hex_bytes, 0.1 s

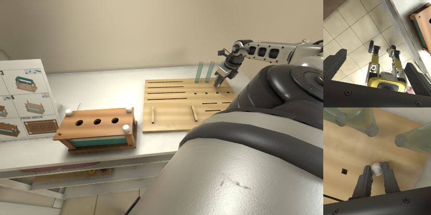R 305 427 556, -11 98 16, 82 0 57, 21. L -358 76 5, 0 100 0, 65 0 76, 110. Base. Head -49 48. Camera 1330, 0 74 67, 100 0 0

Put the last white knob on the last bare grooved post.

82F6D07C07F980580FFFF800800800800800800000800800800800800
